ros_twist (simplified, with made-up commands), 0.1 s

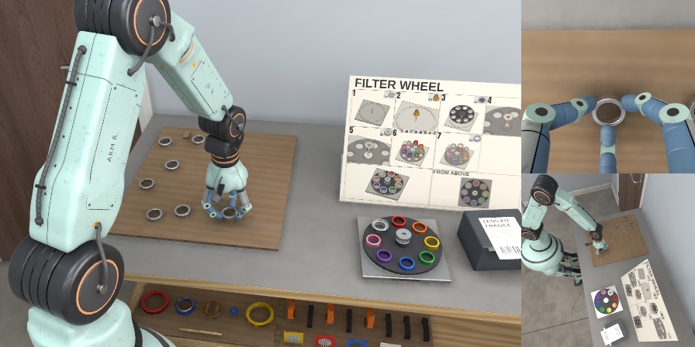R 365 -184 28, -1 0 -100, 60 80 0, 32, tips 0 -24 146, 21 12 146, -21 12 146. Base. Camera -483 -313 829, 78 5 -63, 5 -100 -2

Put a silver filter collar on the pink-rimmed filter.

twist: {linear: {x: -0.004, y: -0.028, z: 0.119}, angular: {x: 0.00, y: 0.00, z: 0.00}}
gripper: {position: 0.017}
thumb: {thumb_x: 0.000, thumb_y: 0.000, thumb_z: 0.000}
index: {index_x: 0.000, index_y: 0.000, index_z: 0.000}
middle: {middle_x: 0.000, middle_y: 0.000, middle_z: 0.000}
cmd_vel: {linear: {x: 0.000, y: 0.000}, angular: {z: 0.00}}
